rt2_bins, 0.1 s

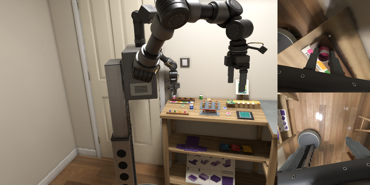R 440 -456 1334, 0 0 -100, 0 -100 0, 110. L 295 641 899, 0 0 -100, 88 48 0, 28. Base. Camera 116 -1307 1611, -7 94 -32, 100 5 -8

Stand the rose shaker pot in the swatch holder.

0 128 128 128 128 128 128 0 128 128 128 126 129 128 165 128 128 128
